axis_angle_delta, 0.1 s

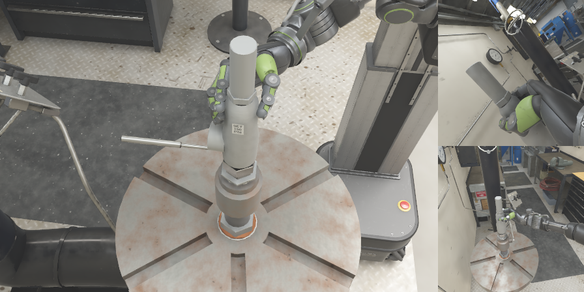R 518 -449 386, 99 7 -11, 7 -100 0, 42, tips 16 22 113, 25 81 114, 7 80 115, -11 84 111, -28 87 96. Camera 911 -417 868, -56 -9 -83, -14 99 -2

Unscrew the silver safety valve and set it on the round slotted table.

position: 0.0 0.0 0.1; rotation: 0.01 0.01 1.00 4.3; gripper: 2.7; thumb: 0.1 1.7 -0.4; index: 0.0 -0.6 0.1; middle: 0.0 -0.9 -0.1; ring: 0.0 -0.2 0.0; little: -0.1 0.2 -0.1
